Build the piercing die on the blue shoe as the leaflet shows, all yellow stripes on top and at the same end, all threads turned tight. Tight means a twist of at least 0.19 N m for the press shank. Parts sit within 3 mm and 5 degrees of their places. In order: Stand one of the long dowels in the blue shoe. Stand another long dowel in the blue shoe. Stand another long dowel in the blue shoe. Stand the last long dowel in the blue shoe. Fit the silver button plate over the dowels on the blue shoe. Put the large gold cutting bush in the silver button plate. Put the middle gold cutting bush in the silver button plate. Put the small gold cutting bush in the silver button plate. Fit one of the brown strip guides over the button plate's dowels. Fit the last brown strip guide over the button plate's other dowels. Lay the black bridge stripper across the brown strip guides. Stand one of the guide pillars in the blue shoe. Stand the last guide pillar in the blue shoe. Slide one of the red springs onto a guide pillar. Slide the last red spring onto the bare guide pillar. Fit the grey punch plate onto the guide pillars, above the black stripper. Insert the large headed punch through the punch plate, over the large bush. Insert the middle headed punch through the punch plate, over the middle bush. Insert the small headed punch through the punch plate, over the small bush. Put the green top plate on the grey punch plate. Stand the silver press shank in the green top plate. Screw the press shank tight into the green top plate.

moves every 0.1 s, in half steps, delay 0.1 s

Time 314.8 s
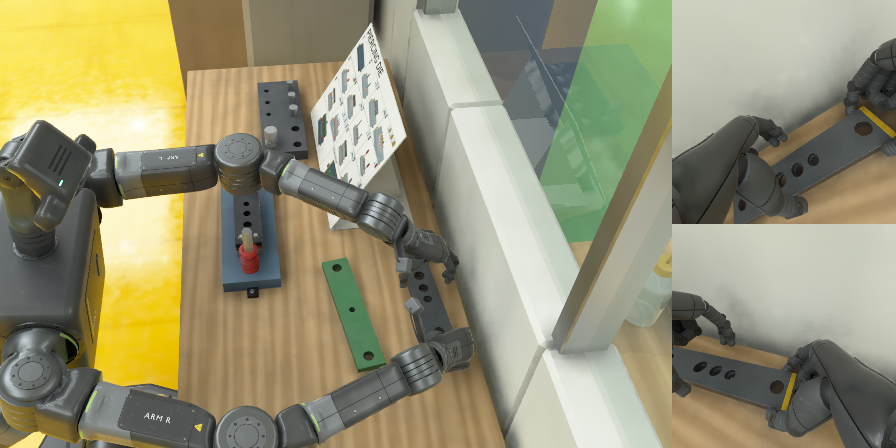C548 R554787434486575564598501521031t515517624i515582625m506544572r490540564l478539558e467750361 L549781464500600500402500480078t515500624i524407625m507406626r490460566l478461560e455733497

Rt505546483i506456485m500500497r500500497l501501498
Rm500500497l501500498
Ri500455484m500500497r500500497l500500498
Rm500500497r500500497l500500498
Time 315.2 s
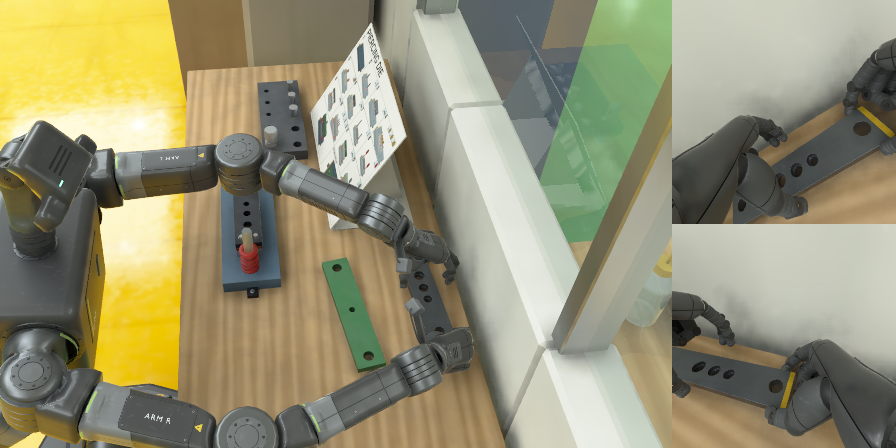C548 R554787434486575564598501521030t514518624i514582625m506544569r490540561l479540555e468750361 L549781464500600500402500480078t515500624i524407625m507406626r490460566l478461560e455733497

hold
Rt505544483m500500497r500501497l500501498
hold
R497496501
R497494501498502499500m500501498r499501499l500501498 L496502501498500499500
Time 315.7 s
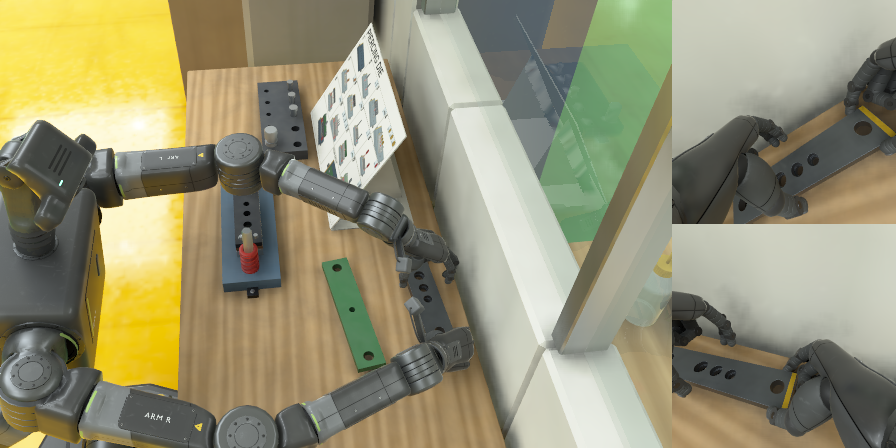C548 R554787434486575564598501521030t515518624i515582625m506544564r490541557l479541552e468750361 L549781464500600500402500480078t515500624i524407625m507406626r490460566l478461560e455733497

R497488501496502499500 L496506501494500498500
R497482501494500498500 L495510502492500497500e498504512
R497474503492500497500r500502499 L494508504491500497500
R497466503493500495500 L495506502492500497500
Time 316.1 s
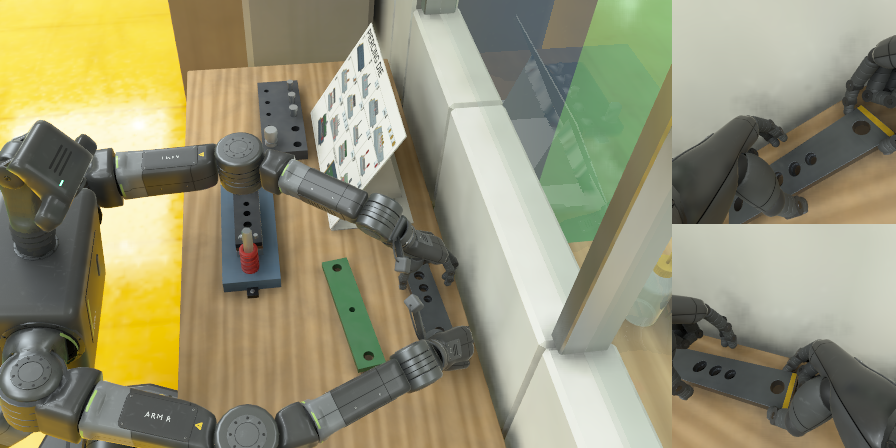C548 R554787434486577562598501521030t514518624i514582625m506545563r490542556l478542551e468748362 L549783464501600496402500480078t515500624i524407625m507406626r490460566l478461560e454733500

R495462502493500495500 L493508502492500497500
R496460501492500497500 L493506502494498498500
R497468501492500497500 L495504502
R497478501 L496500499498500499500
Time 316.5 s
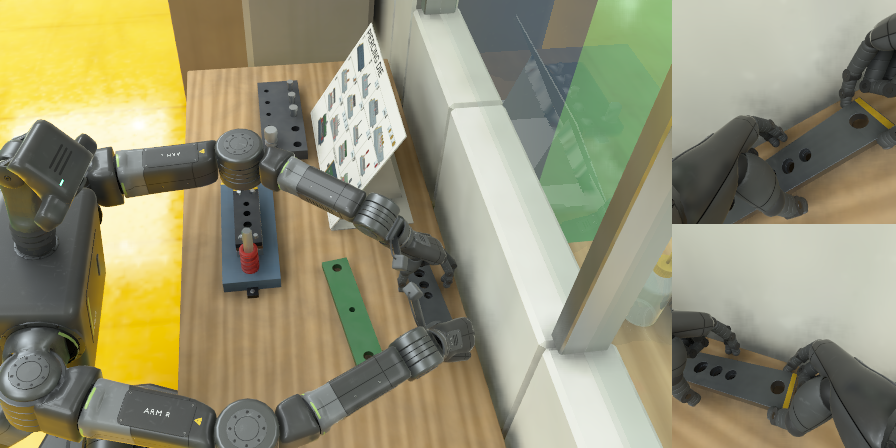C548 R554781435487581557598501521030t514518624i514582625m506545563r490543556l478542551e468744362 L549785464502600492402501479078t515500624i524407625m507406626r490460566l478461560e454734503

hold
L496498501
hold
Lt500499500i500501500m500501500
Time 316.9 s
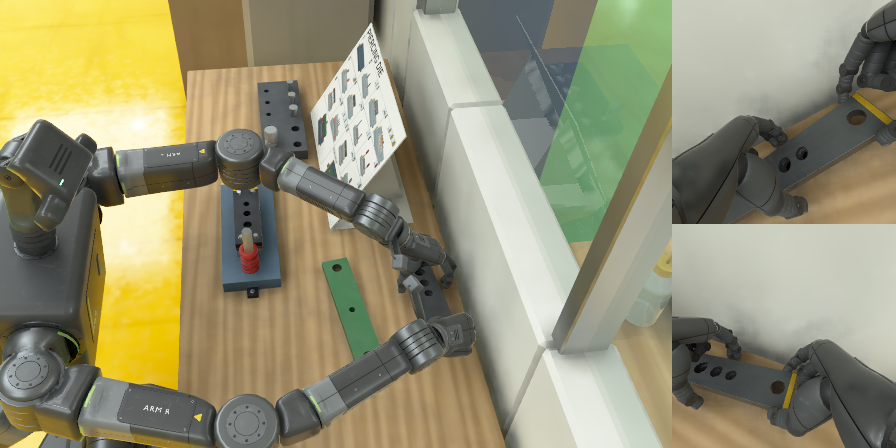C548 R554781435487582556598501521030t514518624i514582625m506545563r490543556l478542551e468744362 L549785464502600491402501479078t515500624i524407625m507406626r490460566l478461560e454735503

L497502501498500499500t500495500i500505500m500505500
L497508503497500501500
L495508502t500495500i500505500m500505500
L496504501t500495500i500505500m500505500
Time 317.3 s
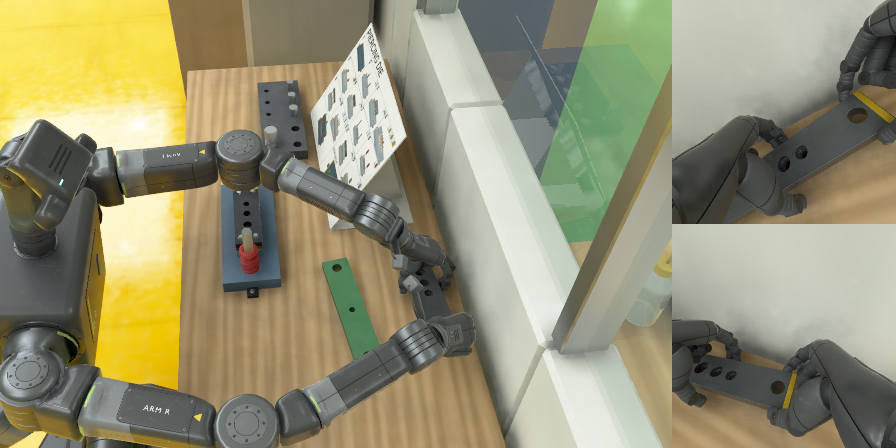C548 R554781435487582556598501521030t514518624i514582625m506545563r490543556l478542551e468744362 L549787464502599490402500479069t515495624i524411625m507411626r490460566l478461560e454736503

Lt500495500i500505500m500505500
Lt500496500i500505500m500505500
Lt500496500i500505500m500505500
Lt500496500i500505500m500505500
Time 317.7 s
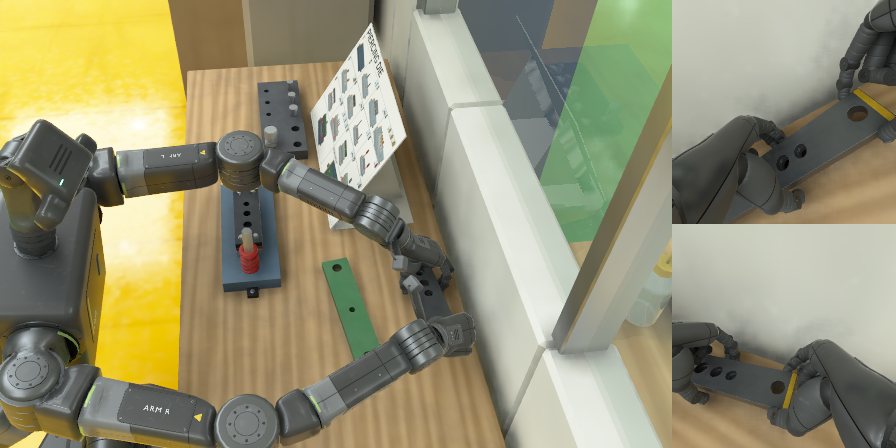C548 R554781435487582557598501521030t514518624i514582625m506545563r490543556l478542551e468744362 L549787464502599490402500479058t515490624i524418625m507417626r490460566l478461560e454736503

L496498501t500496500i500505500m500505500
Lt500496500i500505500m500505500
Lt500499500i500501500m500502500
Rt507544482 Lt501481498i499509499m500509498r500500498l501500498
Lt503465491i499517497m499517495r500500497
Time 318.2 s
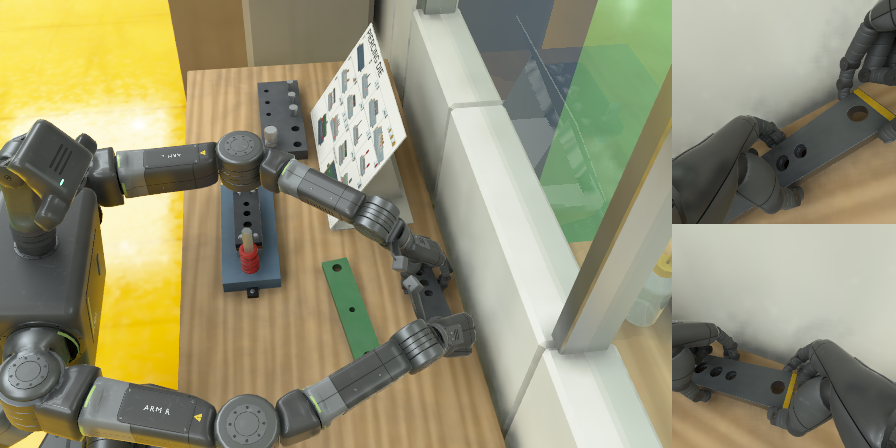C548 R554781435487582557598501521030t514518624i514582625m506545563r490543556l478542551e468744362 L549788464502599490402500479050t515486624i524421626m507421626r490460566l479461559e454736503

Lt504456485i498523495m499522492l501500497
Lr500500497
Lt504457484i498527493m499523492r500500497l501500497
Lr500500497
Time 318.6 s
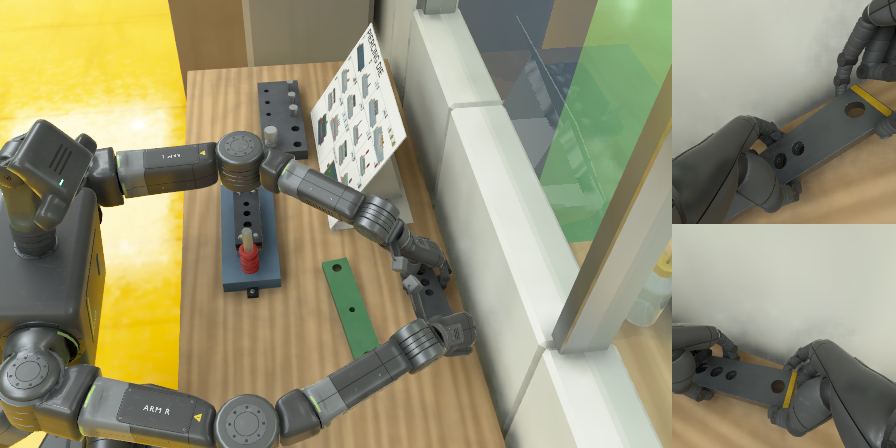C548 R555780435488581557598500521030t514519624i515583625m506545563r490543556l478542551e468743362 L549788464501599490402499479042t516481624i524422625m506426624r490460562l479461556e454736503

Lm499520494r500500497l500500498
Li497525494r500500497l500500498
hold
Lm500518494r499499498l500499498
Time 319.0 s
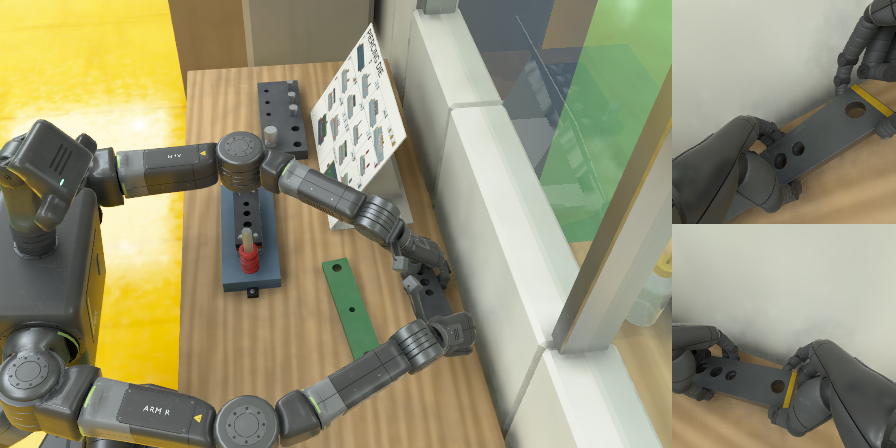C548 R555780435488581557598499521030t513519624i515583625m506545563r490543556l478542551e468744362 L549788464501599490402499479041t516481624i523423625m506427624r491460558l479460553e454736503

L497490501
L496488501
Lt503458484r500499499l500499499
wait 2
R494492498500500500500t508543483 Lr500498499l500499499
L497488501
hold
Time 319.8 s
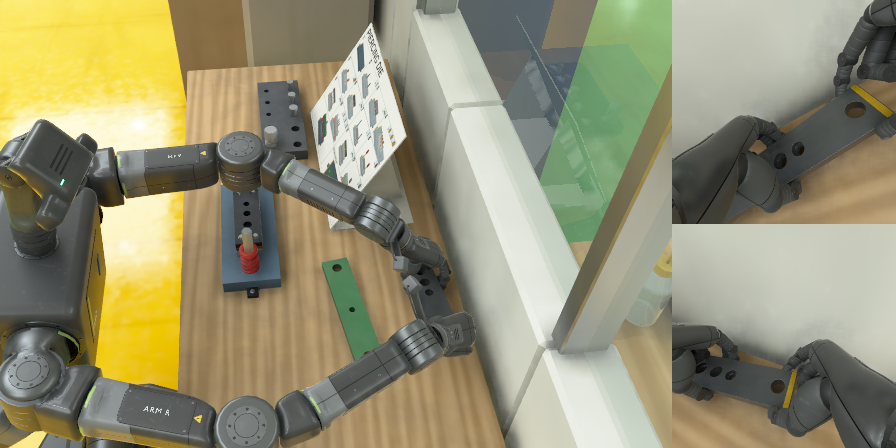C548 R555780435489581557598499521030t514519624i515583625m506545563r490543556l478542551e468744361 L549788464501599490402498479041t515481624i523423625m506428624r490458556l478458551e454736503

L497488501
R496498501t505530492i503468494
Rt501507499i500492500
R494500500t500499500i500501500
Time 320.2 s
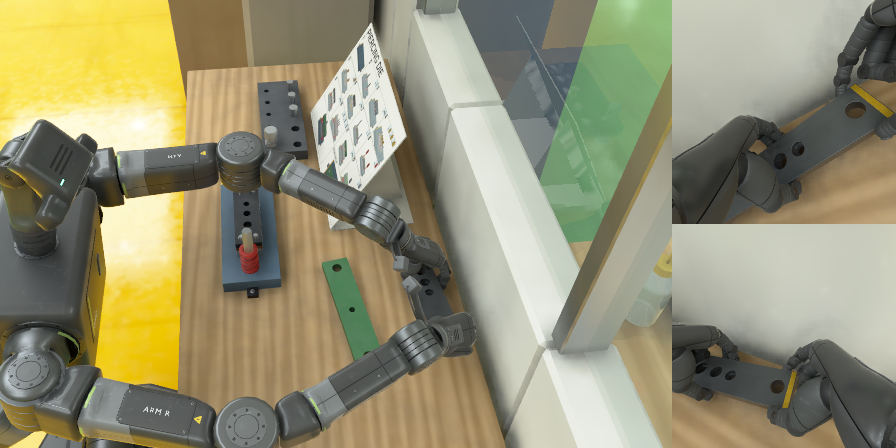C548 R555780435489581557598499521031t514518624i516583625m506545563r490543556l478542551e468744361 L549788464501599490402498479040t515481624i523423625m506428624r490457556l478458551e454736503

Ri499502500
Rt501499500i500502500 Lm499514495
R494496498499500502500t500498500i500503500 Lm499511497
Rt500492500i500506500m500499503r500499502l500499501
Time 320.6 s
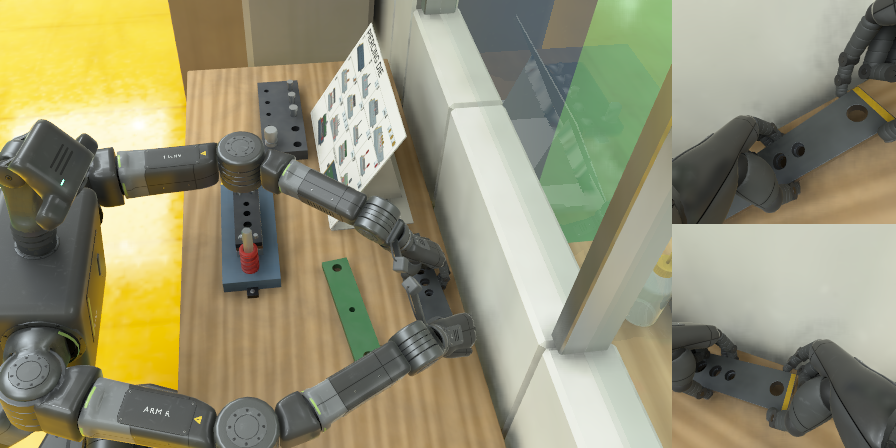C548 R555780435488581557598500521034t514516624i515586625m506545563r490543556l478542551e468744361 L549788464501599490402499479036t514480624i523426624m506432623r490457556l478458551e454736503

R496496501t501484499i500511500m500500506r500497503l501498505
Rt501488500i500508500m500500506r500499505l500499504 Lt506458483
Ri500503500m500500506r500499503l501498504
R494490498t500499500i500498500m500499505r500501505l500499504
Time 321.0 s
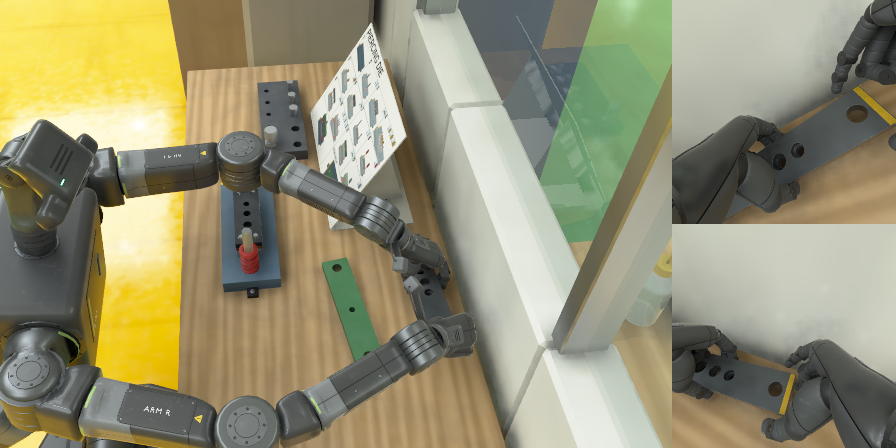C548 R555780435488581557598500521052t515502624i515595625m506544569r490541560l478540555e468744361 L549788464501599490402499479036t513480624i523426624m506432623r490457556l478458551e454736503

R496470488t500501500i500496500m500499505r500499505l501499504
R490444475498500499500i500496500r500499505l500501503
R466428465492496497500l501500502
R434426453486492497500l500500501
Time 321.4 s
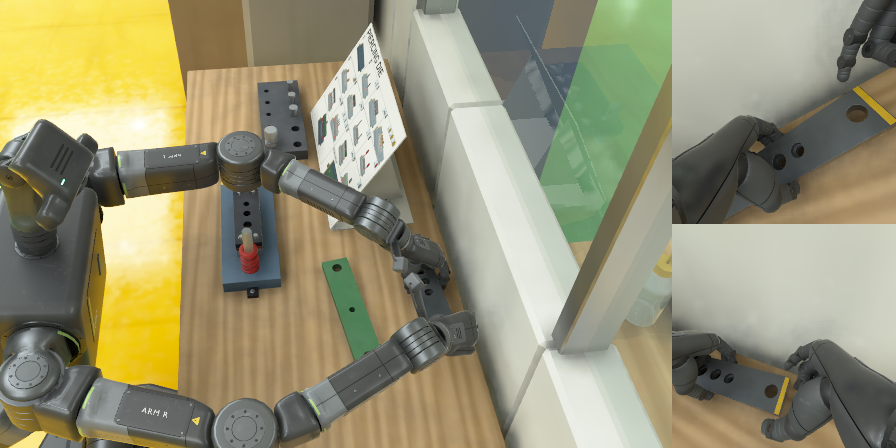C548 R553772431488583555598500521049t515503624i515591625m506543574r490540566l479539559e467739356 L549788464501599490402499479036t513480624i523426624m506432623r490457556l478458551e454736503

R405432439480488495500e470452405
R391440432479488495500e458454398 L492478499
R382446426477486494500e450462402 L484458498
R381450428479486495500e445470410 L467438497501504498500
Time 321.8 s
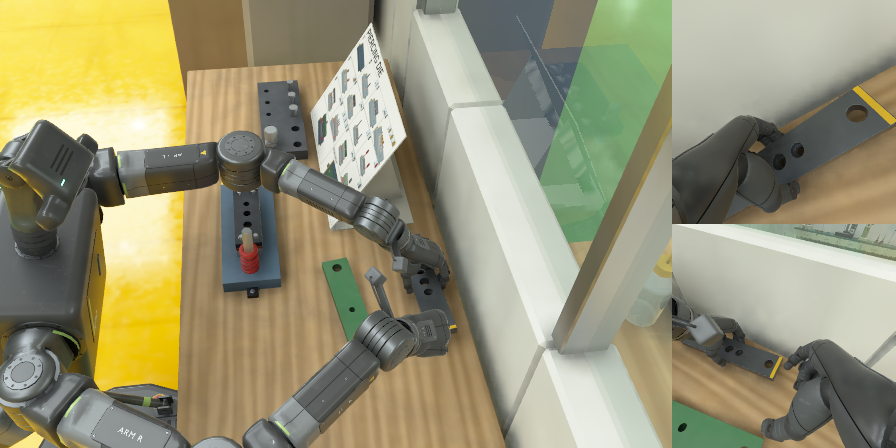C548 R533760417488590542596499529049t515503624i515590625m506543574r490540566l478539560e459730334 L548787464501599490402499479037t513480624i523426624m506432623r490457556l478458551e454735504

R381452428479484495500e441472420 L436426494501508498500i499521495m500514494
R379452428477484494500 L401418491503512499500
R379452428477484494500 L378420486503516499500
R381452428477486492500 L366428484503516499500e461458575
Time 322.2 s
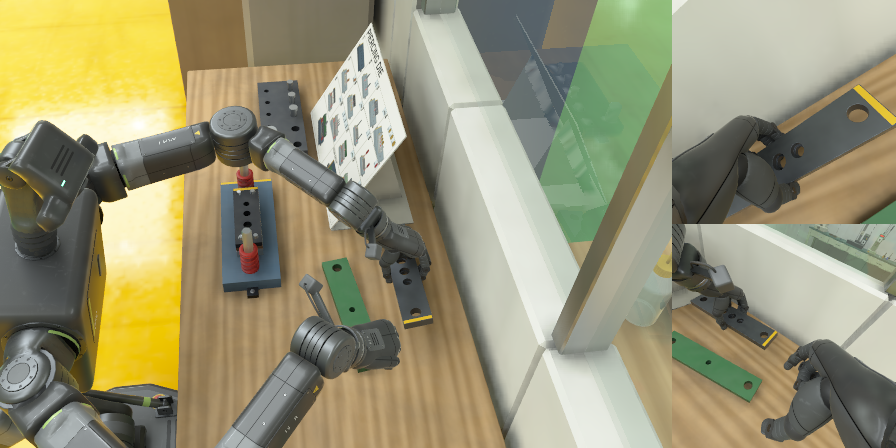C548 R509751401490596527592499538049t515503624i515590625m506543574r490540566l478539560e445725318 L531774462502600491401501487036t513480624i524426624m507432622r490457556l478458551e448727519

R381454428477486492500 L364440484504516501500e461460563
R383454429477486492500 L363440485504516501500e462464554
R385454430479484493500 L365438492504518501500e461468550
R390456433481486493500 L366438508504518501500e453466554
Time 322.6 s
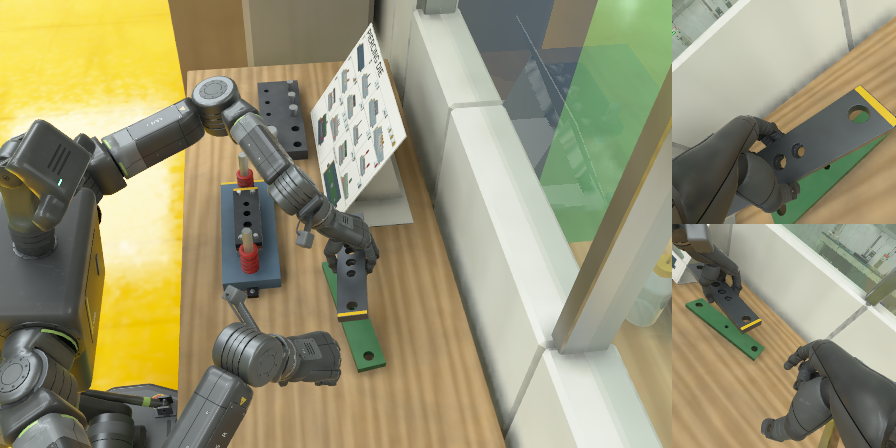C548 R486743386495599511589499546049t515503624i515590625m506543574r490540566l478539560e429724306 L503764459502600493400501498036t514481624i524427624m507433622r490457556l478458551e440721532

R404462443483488494500 L370436531504516501500e442468562
R424468456485490495500 L381434553504516501500
R445476470489492496500e479502493 L394436579504516501500e409486582
R462484480492494499500e477500492 L407438596502516501500e392494583
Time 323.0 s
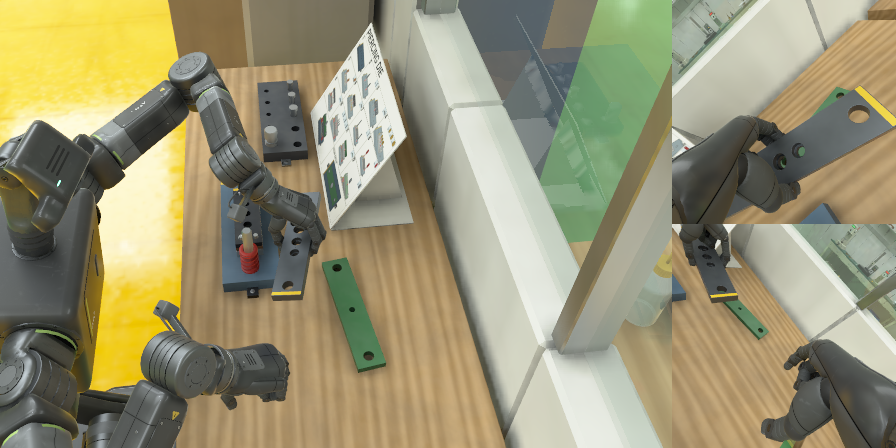C548 R470736375499600501585500552049t515503624i515590625m506543574r490540566l478539560e419725300 L479754468501600496401502510036t514481624i524427624m507433622r490457556l478458551e425716546

R480492491e487498495 L414438610502516501500e379504584
R491496497 L418440611504516501500e376518575
L423438611504516499500e375522560
L427442606504516499500
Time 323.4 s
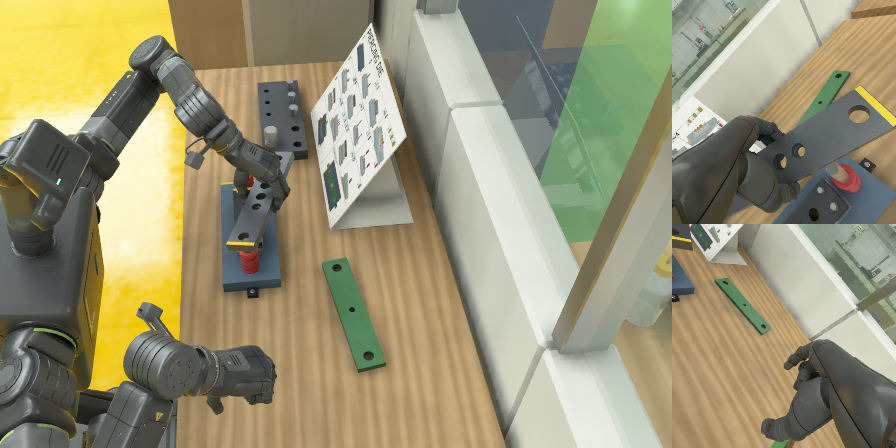C548 R468736374499600500585501553049t515503624i515590625m506543574r490540566l478539560e417725300 L462744490502600498402502521036t514481624i524427624m507433622r490457556l478458551e400719562

L437450588502514501500
L449454571502512501500
L463464551502508501500
L475472534
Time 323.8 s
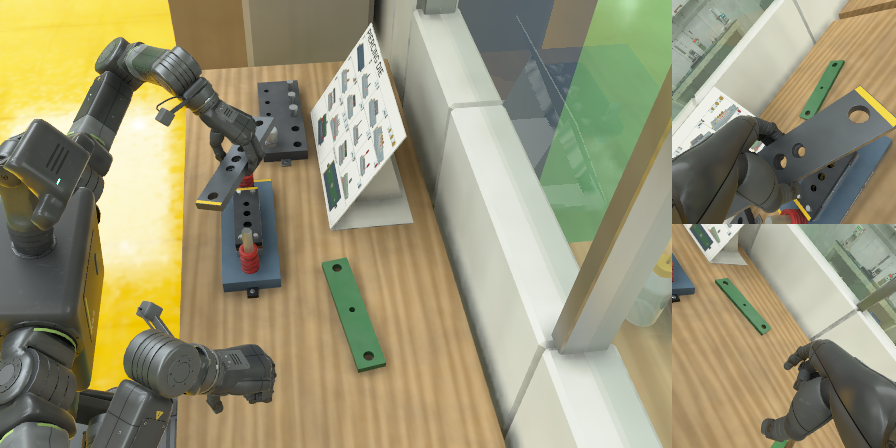C548 R468736374499600499585501553049t515503624i515590625m506543574r490540566l478539560e417725300 L451738506502600500404502529036t513481624i524427624m507433622r490457556l478458551e383725567

L488478515500502500500
hold
hold
hold
